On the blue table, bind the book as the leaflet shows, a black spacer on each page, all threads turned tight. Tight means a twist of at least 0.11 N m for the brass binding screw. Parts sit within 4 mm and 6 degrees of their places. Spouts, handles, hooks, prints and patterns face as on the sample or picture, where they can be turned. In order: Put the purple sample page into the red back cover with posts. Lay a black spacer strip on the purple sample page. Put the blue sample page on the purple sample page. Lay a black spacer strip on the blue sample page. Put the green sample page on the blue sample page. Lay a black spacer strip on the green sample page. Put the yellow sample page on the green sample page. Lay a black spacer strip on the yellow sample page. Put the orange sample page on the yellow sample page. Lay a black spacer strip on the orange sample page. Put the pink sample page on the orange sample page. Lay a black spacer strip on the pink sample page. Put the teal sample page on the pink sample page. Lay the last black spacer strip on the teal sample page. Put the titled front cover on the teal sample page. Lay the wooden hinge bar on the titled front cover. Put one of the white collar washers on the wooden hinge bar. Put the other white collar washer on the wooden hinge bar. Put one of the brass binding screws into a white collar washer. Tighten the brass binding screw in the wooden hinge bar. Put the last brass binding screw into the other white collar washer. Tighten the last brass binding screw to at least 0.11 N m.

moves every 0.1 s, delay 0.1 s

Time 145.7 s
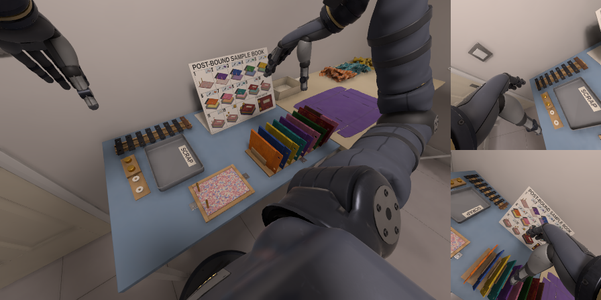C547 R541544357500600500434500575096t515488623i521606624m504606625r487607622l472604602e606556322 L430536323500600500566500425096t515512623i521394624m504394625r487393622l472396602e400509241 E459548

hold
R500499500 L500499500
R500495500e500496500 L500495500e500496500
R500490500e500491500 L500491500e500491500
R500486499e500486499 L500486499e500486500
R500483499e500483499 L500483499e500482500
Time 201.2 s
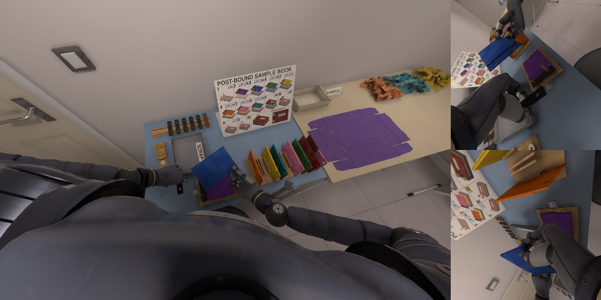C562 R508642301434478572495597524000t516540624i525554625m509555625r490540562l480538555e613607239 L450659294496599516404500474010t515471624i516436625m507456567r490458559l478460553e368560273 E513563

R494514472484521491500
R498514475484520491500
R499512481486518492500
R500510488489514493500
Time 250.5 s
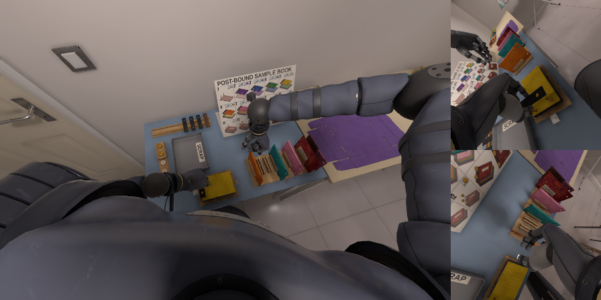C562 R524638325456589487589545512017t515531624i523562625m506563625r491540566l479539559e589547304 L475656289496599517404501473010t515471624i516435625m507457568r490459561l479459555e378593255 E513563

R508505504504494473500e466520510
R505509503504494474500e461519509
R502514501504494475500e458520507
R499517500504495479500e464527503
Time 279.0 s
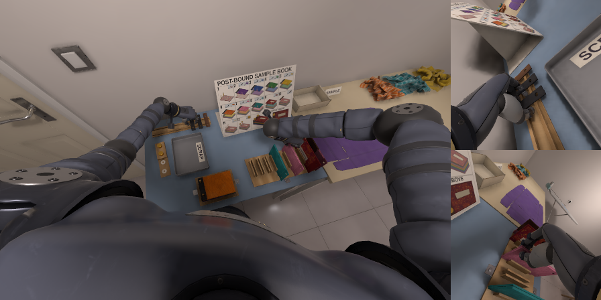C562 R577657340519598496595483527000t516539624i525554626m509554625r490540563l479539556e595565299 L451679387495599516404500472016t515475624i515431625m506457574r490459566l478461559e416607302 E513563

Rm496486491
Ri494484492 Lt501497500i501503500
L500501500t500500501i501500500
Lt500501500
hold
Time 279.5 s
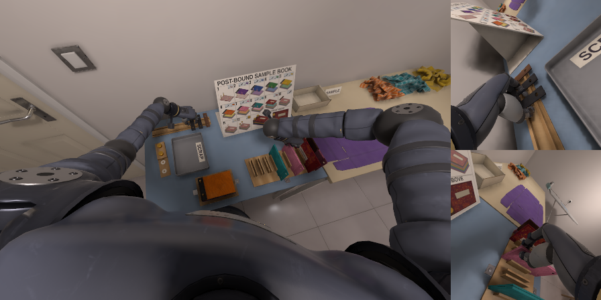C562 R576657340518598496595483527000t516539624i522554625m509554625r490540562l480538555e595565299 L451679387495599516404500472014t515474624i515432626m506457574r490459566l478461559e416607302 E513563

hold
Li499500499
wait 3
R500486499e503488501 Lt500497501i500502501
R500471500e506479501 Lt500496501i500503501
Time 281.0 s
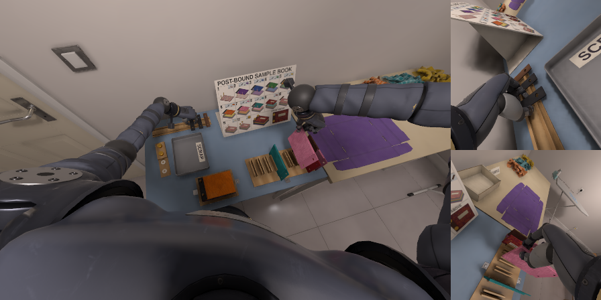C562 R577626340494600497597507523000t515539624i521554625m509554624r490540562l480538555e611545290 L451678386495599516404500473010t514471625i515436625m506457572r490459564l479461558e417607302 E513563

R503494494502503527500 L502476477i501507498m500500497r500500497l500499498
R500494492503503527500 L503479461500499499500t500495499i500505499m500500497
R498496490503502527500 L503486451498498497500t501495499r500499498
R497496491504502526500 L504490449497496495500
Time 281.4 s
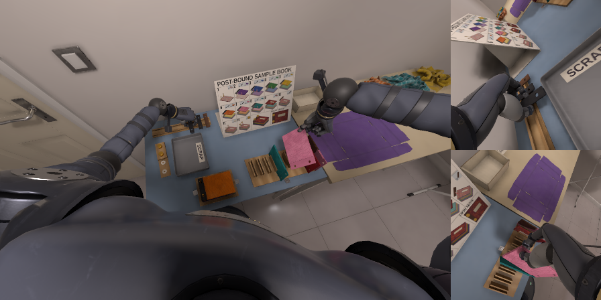C562 R577624337455589501588544520000t515539624i521554625m509554624r490540562l480538555e625547274 L452670375496598517404501472010t515471624i515436625m507457569r490460561l479460555e406608292 E513563

R496499490504502526500 L503494449496495495500i501506499
R495501488505502526500 L502495450496496496500t500494499
R494502486505503526500 L501495449497498497500i501507498m500499499l500500499
R493504483506504526500 L500495448t500493498
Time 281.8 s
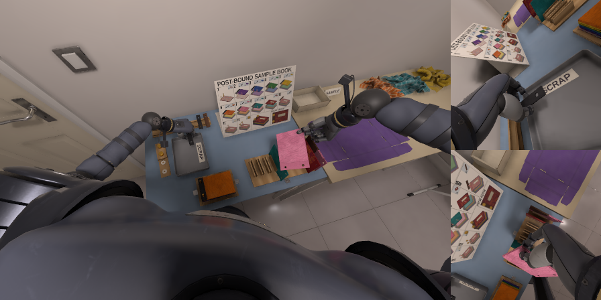C562 R573622333425565508565573521000t515539624i521554625m509554624r490540562l480538555e633552258 L454667353501599512406505466010t515471625i515436626m507457568r490459560l479460555e394607275 E513563

R491508480507505526500 L500495448500501500500m500500499r500499499l500499499
R489512476507507526500 L500494448501503502500
R486518471507509525500 L500493448503505504500
R483522467507511523500 L499493449504506505500e482481469
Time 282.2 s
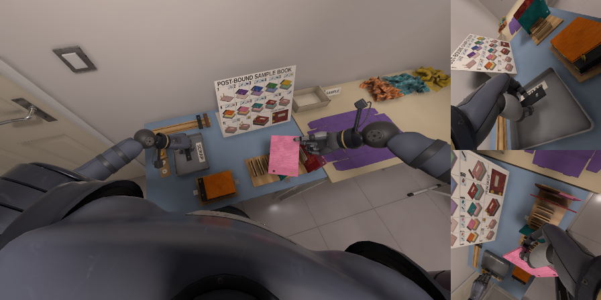C562 R568626323406526523532591525000t515539624i521554625m509554624r490540562l480538555e638559238 L454664327499599514405503469010t515471624i515436625m507456567r490458559l478459554e382598257 E513563

R478526463506513520500e501512474 L498493450503505504500e485481468
R474526462505514516500e499515480 L496493451e489480467
R474523467503514511500e497517484 L496494458500501501500e491480471
R476520472502513508500 L496496465
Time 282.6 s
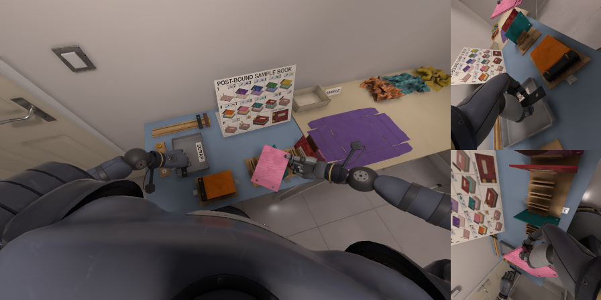C562 R559634310408503540515595528000t515539624i521554625m509554624r490540562l480538555e638563231 L453660309496598517404501474010t515471624i515436625m507456567r490458559l478459554e377591246 E513563

R477517475501512507500e493525485 L496496470t501495499i501505499
R471519473500514506500e491529490 L497499473r500501500
R463520469499518505500e488535497 L497501476m500500501r500501501l501501501
R456518469497520504500e482544504 L497502485
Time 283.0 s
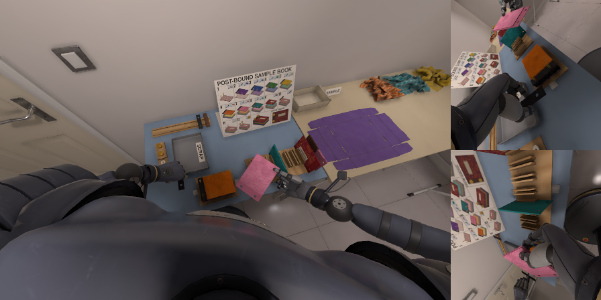C562 R548642299419494558512596526000t515539624i521554625m509554624r490540562l480538555e635574225 L451659296496598517403500474010t515471624i515436625m507456567r490458559l478459554e375583236 E513563

R453516472495522502500
R449513478493523501500
R447510484491523500500 L500500501
R446506491489521500500
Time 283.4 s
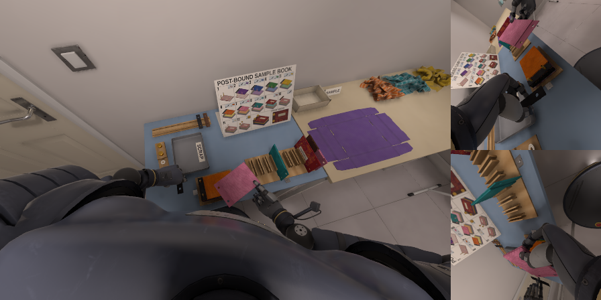C562 R528648288442498581515598514000t515539624i521554625m509554624r490540562l480538555e624596227 L451659294496598517403500474010t515471624i516436625m507456568r490459560l479460555e375581232 E513563

R448503496488520499500
R458505500489516500500e439541507
R471508503491511500500
R486507503495506500500
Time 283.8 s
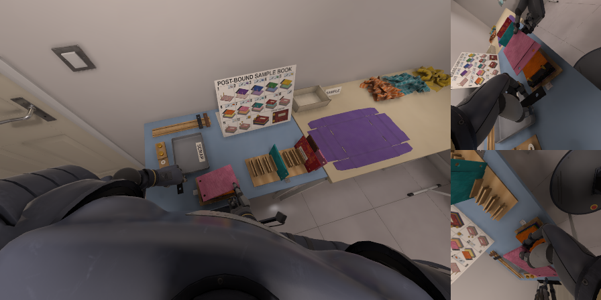C562 R509651287464512593517598494000t515539624i521554625m509554624r490540562l480538555e598620229 L451659294496598517403500474010t515471624i516436625m507456568r490459560l479460555e375582233 E513563

R496503501498502501500
hold
hold
R501508501503501500500
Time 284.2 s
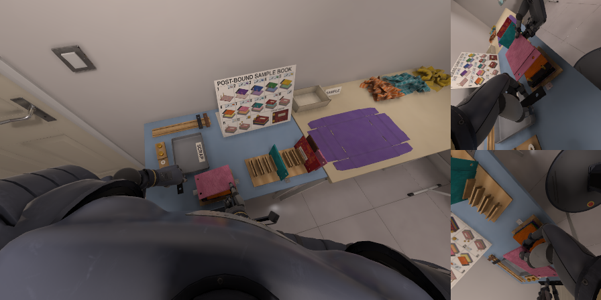C562 R507653288468515593516598490000t515539624i521554625m509554624r490540562l480538555e591623230 L451659294496598517403500474010t515471624i516436625m507456568r490459560l479460555e375582233 E513563

R501516501506502499500
R501518500506502499500
R501516499504502500500
R501514499502501500500
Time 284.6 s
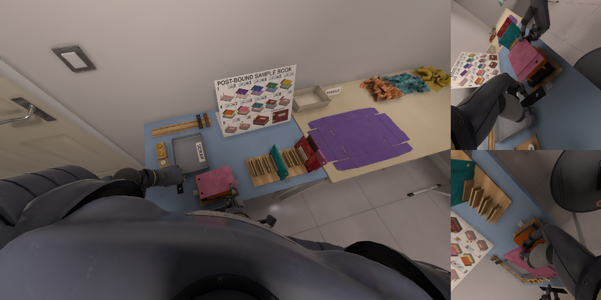C562 R507658288470508595517598497000t515539624i521554625m509554624r490540562l480538555e590623228 L451659294496598517403500474010t515471624i516436625m507456568r490459560l479460555e375582232 E513563

R501511500501500500500
hold
R500502500
hold
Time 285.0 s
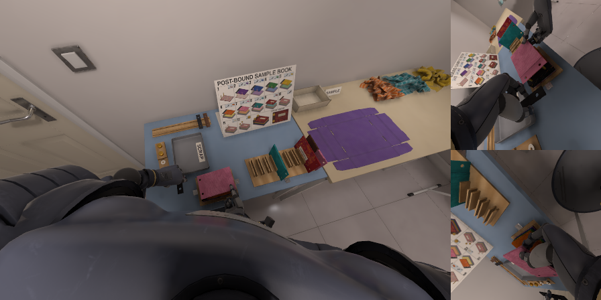C562 R507662288471507595517599498000t515539624i521554625m509554624r490540562l480538555e590623227 L451659294496598517403500474010t515471624i516436625m507456568r490459560l479460555e375582232 E513563

hold
R499501499
R499503499500501500500
R499504499e498501503
R500503500
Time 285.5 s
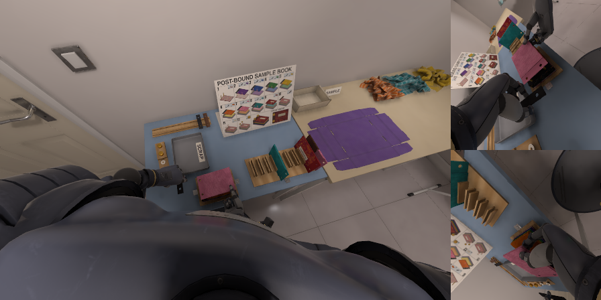C562 R507663288471507596517599498000t515539624i521554625m509554624r490540562l480538555e589624226 L451659294496598517403500474010t515471624i516436625m507456568r490459560l479460555e375582233 E513563

R501502501
R502502500
R501501500499500498500
R499500500498500497500
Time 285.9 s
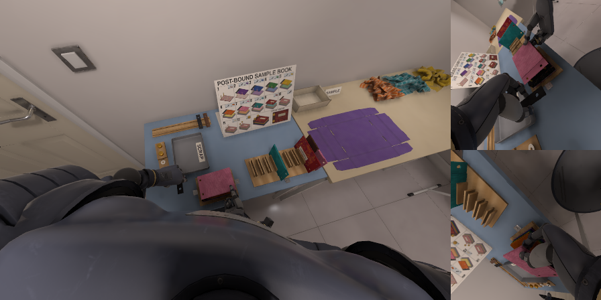C562 R507664288471507596517598498000t515539624i521554625m509554624r490540562l480538555e589624227 L451659294496598517403500474010t515471624i516436625m507456568r490459560l479460555e375582232 E513563

R498499500498500496500
R499499501498500496500
R499499501498500496500
R499499500499500496500
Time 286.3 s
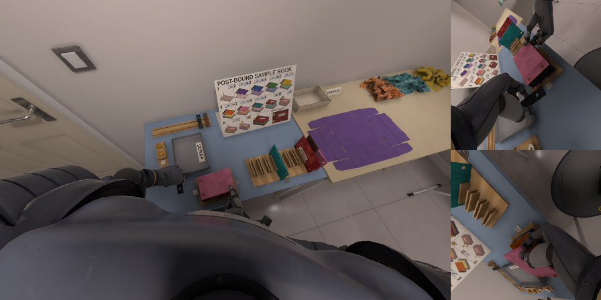C562 R507664288472512595523597495000t515539624i521554625m509554624r490540562l480538555e587624228 L451659294496598517403500474010t515471624i516436625m507456568r490459560l479460555e375582232 E513563

R499500500
hold
R500500500
hold
Rt503522490i499487495m497490494l500500499
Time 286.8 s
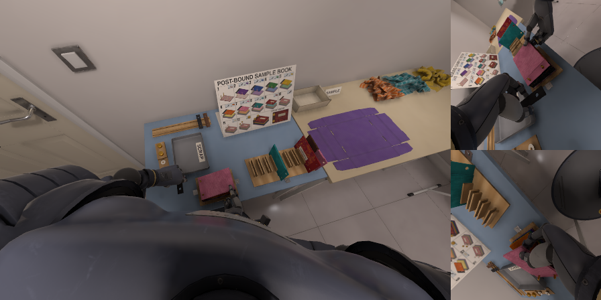C562 R507664288472513595526596494000t515539624i521554625m509554624r490540562l480538555e586625228 L451659294496598517403500474010t515471624i516436625m507456568r490459560l479460555e375582233 E513563

Rt501508497i500496498m499496498l500499500
Rt500499500i500501500m501501500l501500500
Rt500498500i499502500m501502500l501500500
Rt500498500i499503500m501503500
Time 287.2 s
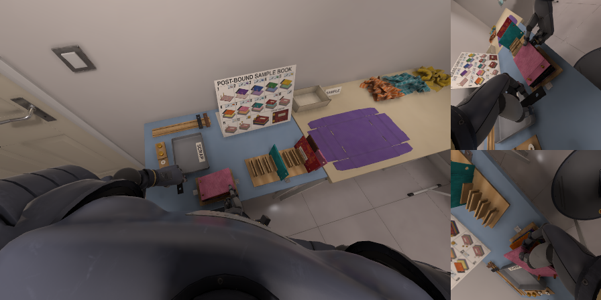C562 R507664288472513595526596494003t515537624i521555626m509555624r490540562l480538555e586625228 L451659294496598517403500474010t515471624i516436625m507456568r490459560l479460555e375582233 E513563

Rt500497500i499504500m501504500
Rt500495500i501506500m499505500r500500502l500500501
Rt500496500m499504501l500500502
Ri501503500m498503501r500500502l500501504
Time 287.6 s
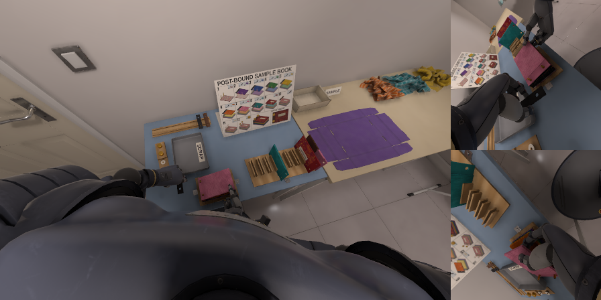C562 R507664288472513595526596494013t515533624i521560625m508560624r490540563l479538555e586625228 L451659294496598517403500474010t515471624i516436625m507456568r490459560l479460555e375582233 E513563

Ri501501500r500500502l500501503
R502500500i502500500l500501502
R509500500m499501500r500500501
R517500499l500500501
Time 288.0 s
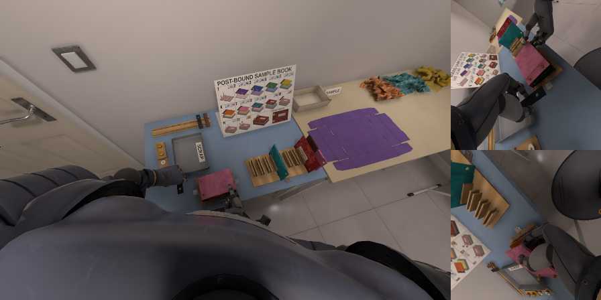C562 R507664288472513595526596494015t515531624i523562625m507562625r490540566l479539559e586625228 L451659294496598517403500474010t515471624i516436625m507456568r490459560l479460555e375582233 E513563

R522501499
R523500498e521490499
R520495496
R516489494
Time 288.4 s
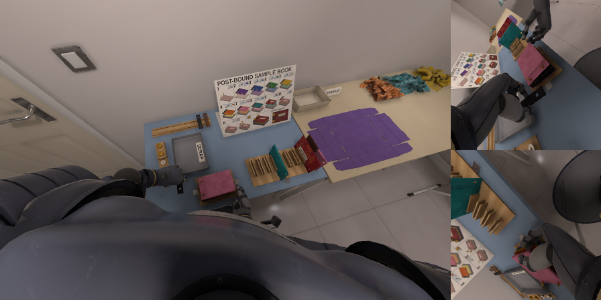C562 R516664287472513595526596494016t515531624i524562625m506563625r490540566l479539560e594621227 L451659294496598517403500474010t515471624i516436625m507456568r490459560l479460555e375582233 E513563

R511485493501498501500
R507484495503495502500
R506487498507489505500
R507493501510484508500 L502499500
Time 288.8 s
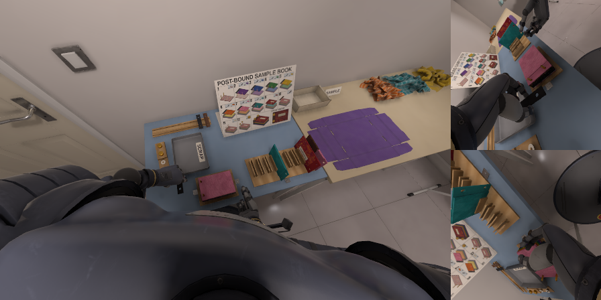C562 R521657285464508593522598501016t515531624i524562625m506563625r490540566l479539560e605615225 L451659294496598517403500474010t515471624i516436625m507456568r490459560l479460555e375582233 E513563

R510499504510479510500 L511494498
R512502508508477511500e536466510 L521488496
R515503515505475510500e533465514 L529487495
R517501523502474509500e529467515 L533489495
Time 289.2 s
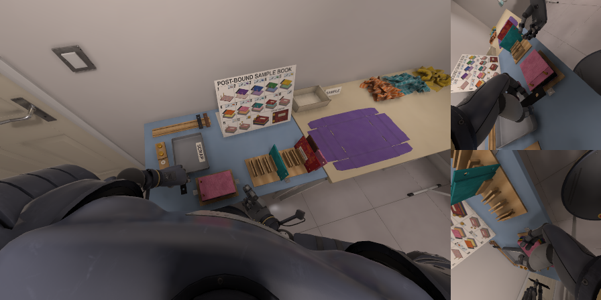C562 R523656287440491580506599516016t515531624i524562625m506563625r490540566l479539560e616605227 L457656293496598517403500474010t515471624i516436625m507456568r490459560l479460555e377585231 E513563

R520497532499474506500 L534492494
R520492539497474502500 L532495494
R517488538496479498500 L525500496499500499500
R512486532495484496500 L516505497
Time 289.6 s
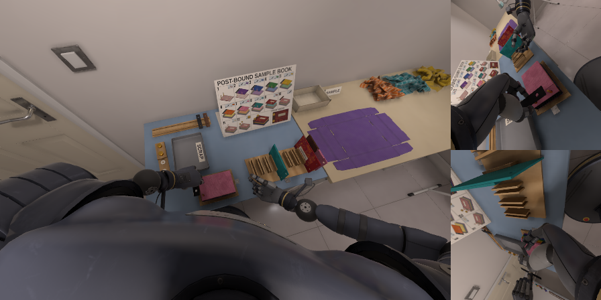C562 R530654300416487553494599514016t515531624i524562625m506563625r490540566l479539560e626592233 L471653290496598517404500474010t515471624i516436625m507456568r490459560l479460555e387598227 E513563

R509485530495486495500 L510508498
R507484529495486493500e504468542 L507506498
R507482528495487490500e502465540
R508482527495487488500e499465538
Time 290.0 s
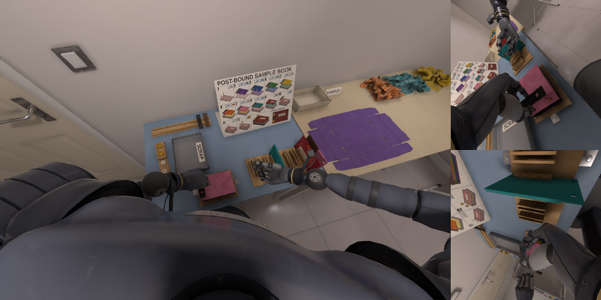C562 R534648311406499534501600505016t515531624i524562625m506563625r490540566l479539560e630580250 L475656289496599516404501474010t515471624i516436625m507456568r490459560l479460555e393604226 E513563

R507481526495487485500e496463538 L500500500
R507480525495487481500e491460540
R508482522495488477500
R509485519496489476500
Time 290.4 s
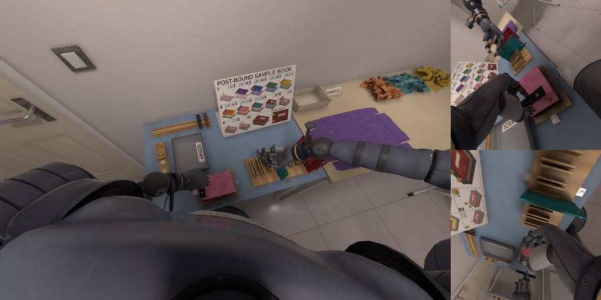C562 R537641321404525515525597500016t515531624i524562625m506563625r490540566l479539560e628564267 L475656289496599516403501474010t515471624i516436625m507456568r490459560l479460555e393604226 E513563

R510489515497490475500
R511492512498491474500
R512495510499492474500
R513497509499492474500
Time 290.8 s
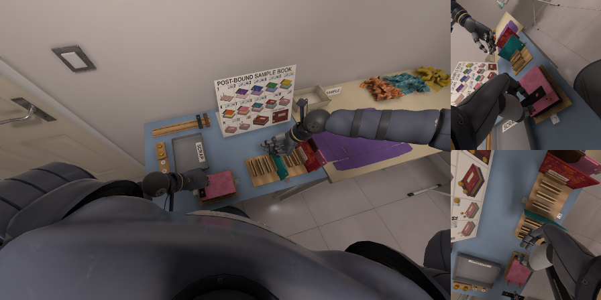C562 R543638327419559501559581502016t515531624i524562625m506563625r490540566l479539560e620549280 L475656289496599516403501474010t515471624i516436625m507456568r490459560l479460555e393604227 E513563

R513498508500492474500e476486523
R513499508500493474500e478495520
R513500507500494474500e477500520
R512501507501494474500e475504520
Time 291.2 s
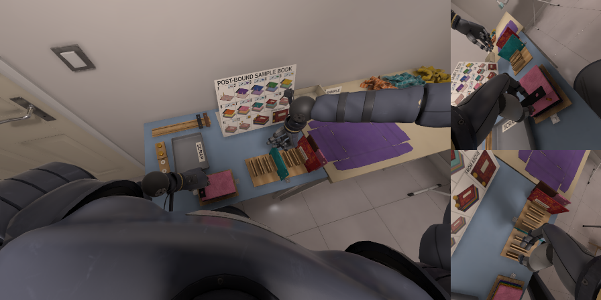C562 R551638331448585494585552510016t515531624i524562625m506563625r490540566l479539560e611542290 L475656289496599516403501474010t515471624i516436625m507456568r490459560l479460555e393604227 E513563

R511504507501494473500e472507521
R509505506501494473500e471512520 Le502500498
R507507506502494474500e471519518 Le502501498
R505513503502494475500e470526516
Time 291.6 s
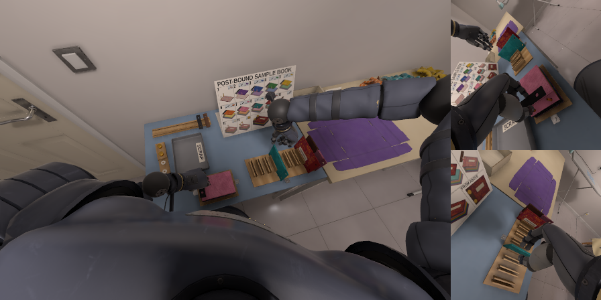C562 R557641334490599493597511520016t515531624i524562625m506563625r490540566l479539560e596547300 L475656289496599516403501474010t515471624i516436625m507456568r490459560l479460555e393604226 E513563

R502514503502495478500e469527514
R500516501501496483500e475527509
R499513500501498489500e484523504
R499507499501499495500
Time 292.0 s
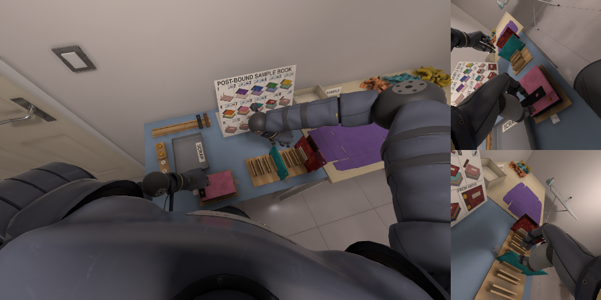C562 R559646335515599495596487526016t515531624i524562625m506563625r490540566l479539560e588556304 L475656289496599516403501474010t515471624i516436625m507456568r490459560l479460555e393604226 E513563

hold
hold
R502507500e502509498 L498507499502500497500
R502513500e505518495 L495513498503501493500
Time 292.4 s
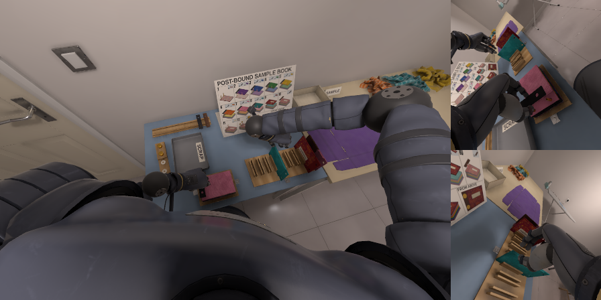C562 R558647335518598496595484526016t515531624i524562625m506563625r490540566l479539560e586559304 L475656289497599517404501474010t515471624i516436625m507456568r490459560l479460555e393604226 E513563

R502516499 L494517498503501490500
R501516499 L496517499503500489500
R500516500e500515496 L497515499503500490500
R500514500e502518494 L498511499502500493500
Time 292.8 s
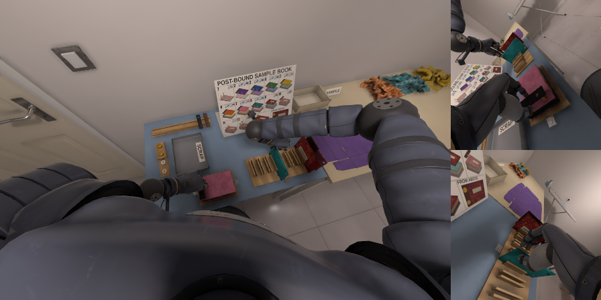C562 R559654335517598496595484526016t515531624i524562625m506563625r490540566l479539560e586565303 L474663289511597521405516475010t515471624i516436625m507456568r490459560l479460555e387597227 E513563

R501508500e501513496 L499508499501500496500
L500506500
R500500499 L501503500
L501501500
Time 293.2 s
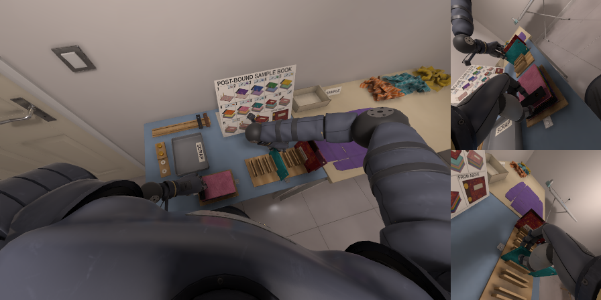C562 R559657335517598496595484526016t515531624i524562625m506563625r490540566l479539560e587570301 L473666289516596522406521475010t515471624i516436625m507456568r490459560l479460555e384595230 E513563

L501501500
R500500500 L501501500
L501502500500500502500
L501503500499500503500
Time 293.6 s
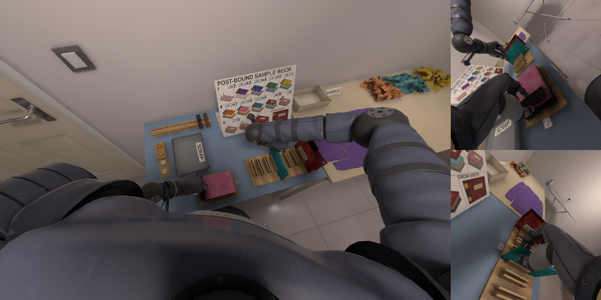C562 R559657334517598496595484526016t515531624i524562625m506563625r490540566l479539560e587570301 L474667289516596522405521475010t515471624i516436625m507456568r490459560l479460555e384596230 E513563

L500506500500500501500
L499508500501500498500
L499506500
hold
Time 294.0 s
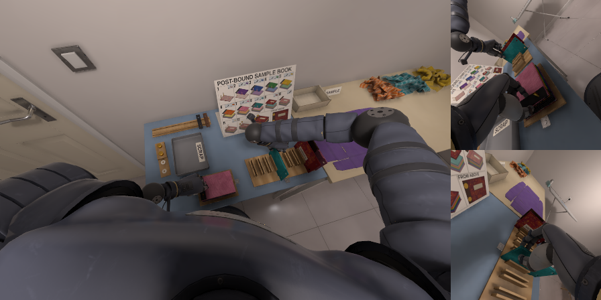C562 R559657334517598496595484526016t515531624i524562625m506563625r490540566l479539560e587570301 L474669289516596523405521475010t515471624i515436625m507456568r490459560l479460555e385597230 E513563

hold
hold
Lt500498500i500503500
Lt500499500i500499500
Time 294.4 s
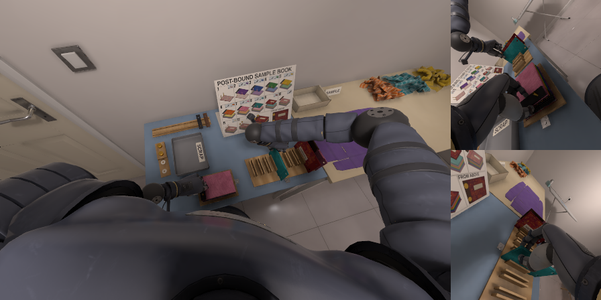C562 R559657335517598496595484526016t515531624i524562625m506563625r490540566l479539560e587570301 L474669289516596523406521475010t515471624i515436625m507456568r490459560l479460555e385597231 E513563

Lt500501500i500498500
Lt500502500i500497500
Lt500504500i500496500
Lt500505500i500494500m500500502r500500501l500500501
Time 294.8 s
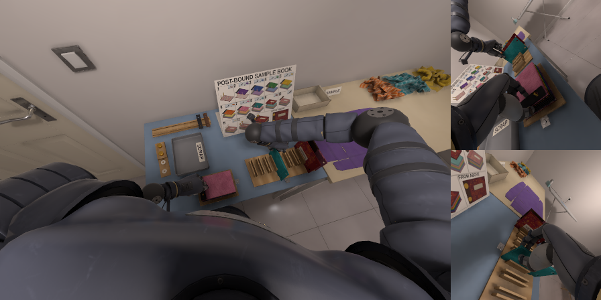C562 R559657334517598496595484526016t515531624i524562625m506563625r490540566l479539560e587570301 L474670289516596523406521475013t515473625i515434625m507456568r490459560l479460555e385597231 E513563

Li500493500m500501503r500501503l500500502
Lm500501504r500501504l500500503
Lm500500504r500500504l500500502
Li500501500r500500502l500500502
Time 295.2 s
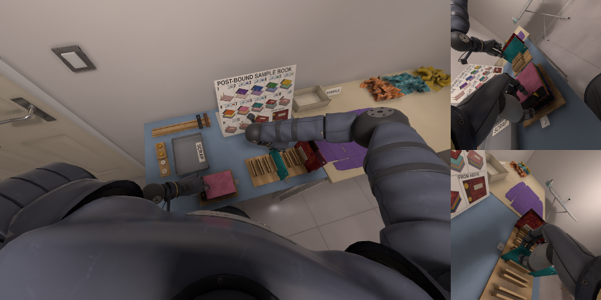C562 R559657334517598496595484526016t515531624i524562625m506563625r490540566l479539560e587570301 L474670289516596523405521475020t515477625i515427625m507457571r490460564l479460557e385597231 E513563

L500493500r500500502
L500482500m499500501
L500478507500499501500l500501501
L500482522500498504500m500500501
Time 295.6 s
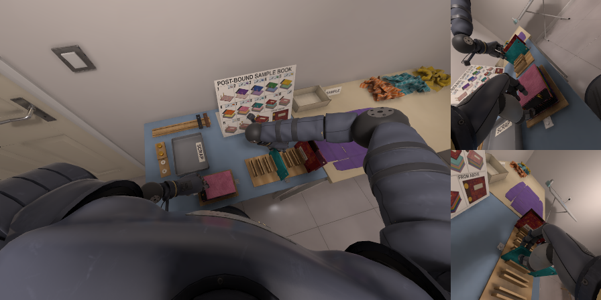C562 R559657334517598496595484526016t515531624i524562625m506563625r490540566l479539560e587570301 L474665289515596523405521475020t515478625i515428625m506457574r490460566l479460559e384596230 E513563

L500490537500497508500
L500497547500497511500
L499501552500497511500e524534530
L499503553500497510500e523529536
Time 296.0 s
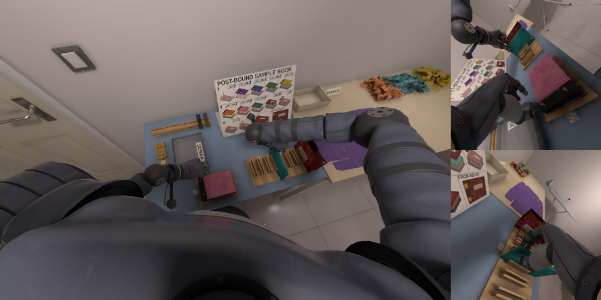C562 R559657334517598496595484526016t515531624i524562625m506563625r490540566l479539560e587570301 L473662306502597523405509471020t515478625i515428625m506457574r490460566l478461559e389604235 E513563

L498503553500497508500e519522541
L496504553500498506500e515515543
L495505552500499505500e514511542
L495504552500499504500
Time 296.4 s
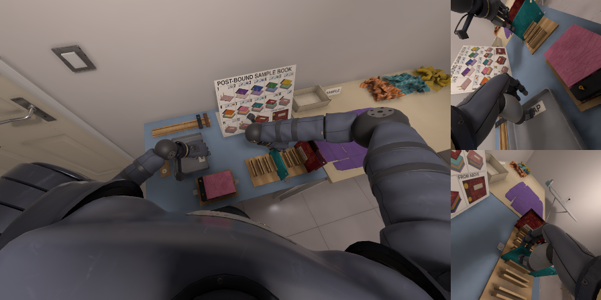C562 R559657334517598496595484526016t515531624i524562625m506563625r490540566l479539560e587570301 L471663329491597522405498468020t515478625i515428625m506457574r490460566l478461559e398614252 E513563

L495504552500499503500
L495505552500500503500
L494505552500500502500
L493504552499500501500
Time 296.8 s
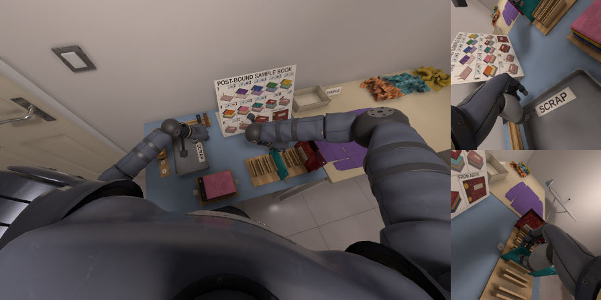C562 R559657334517598496595484526016t515531624i524562625m506563625r490540566l479539560e587570301 L469666351486597522406493467020t515478625i515428625m506457574r490460566l478461559e404616270 E513563

L491505552499500499500
L491505552499501498500e521495537
L490506551498502497500
L490507549497503495500
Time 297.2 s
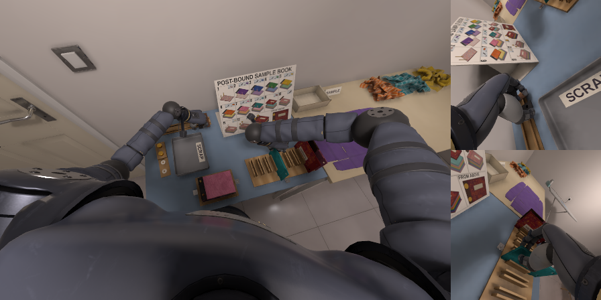C562 R559657334517598496595484526016t515531624i524562625m506563625r490540566l479539560e587570301 L465668374487597519405494468020t515478625i515428625m506457574r490460566l478461559e411614287 E513563

L490509542498502495500
L492510530499502496500
L495509517499501497500
L498504506500500499500
